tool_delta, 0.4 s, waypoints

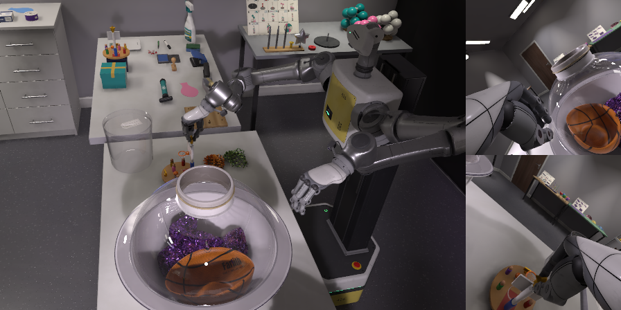R -122 1021 1392, -7 100 -2, -94 -7 -32, 0, tips 17 40 134, 18 58 135, 7 48 68, -11 47 60. L 225 807 810, -35 91 -23, 76 42 49, 8, tips 17 -38 134, 25 -62 136, 7 -63 135, -12 -64 131. Base. Camera 1204, 3 62 78, 100 -5 0

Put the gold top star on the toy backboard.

R500499507500500500500t500525490i505476488m500500500r500500500 L500500500500500500501t500501500i500499500m500499500r500500500 B500500500
